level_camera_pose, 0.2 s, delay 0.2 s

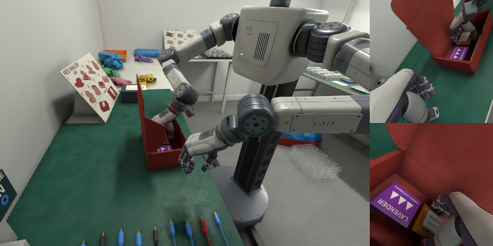R -70 478 635, 0 100 0, -95 0 -30, 56, tips 15 12 124, 21 83 125, 4 83 125, -12 83 121, -27 81 109. L 61 375 391, 0 100 0, 95 0 -31, 20, tips 15 -30 124, 21 -65 126, 4 -64 125, -12 -65 121, -28 -67 109. Base. Camera 496, 3 52 85, 100 -6 0
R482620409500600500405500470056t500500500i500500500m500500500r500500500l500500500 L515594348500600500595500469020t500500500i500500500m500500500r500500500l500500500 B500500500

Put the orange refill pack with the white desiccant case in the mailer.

R482620409500600500405500470064t500495500i500505500m500504500r500504500l500504500 Li500501499m500500501
